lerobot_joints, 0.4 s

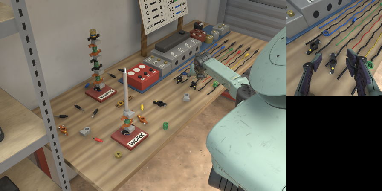R joints 67 88 -96 51 -108 48 26, 849 -558 790, 49 -42 -76, -58 -81 7, 64. Torso joints 613. Base. Camera -7 503 1674, 62 -50 -61, -63 -78 0
{"j1.pos": 67.5, "j2.pos": 87.8, "j3.pos": -96.0, "j4.pos": 50.8, "j5.pos": -108.4, "j6.pos": 48.1, "j7.pos": 26.3, "grip.pos": 53, "t1.pos": 613.4, "forward.pos": 0.0, "left.pos": 0.0, "turn_left.pos": 0.0}

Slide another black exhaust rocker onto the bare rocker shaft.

{"j1.pos": 67.4, "j2.pos": 87.8, "j3.pos": -96.1, "j4.pos": 51.0, "j5.pos": -108.7, "j6.pos": 48.1, "j7.pos": 26.9, "grip.pos": 53, "t1.pos": 613.4, "forward.pos": 0.1, "left.pos": 0.0, "turn_left.pos": 0.0}
